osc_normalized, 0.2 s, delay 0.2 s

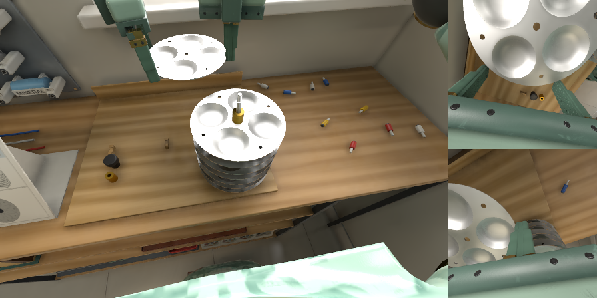R 560 -91 226, 0 0 -100, -20 -98 0, 0. L 568 80 226, 2 -3 -100, -99 -15 -2, 109. Base. Camera 178 -11 442, 54 -9 -84, -17 -99 0

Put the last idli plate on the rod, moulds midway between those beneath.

[-0.183, -0.103, 0.087, -0.004, -0.002, 0.110, 1.00, -0.253, -0.110, 0.087, -0.010, -0.007, 0.126, -0.95, 0.000, 0.000, 0.000]
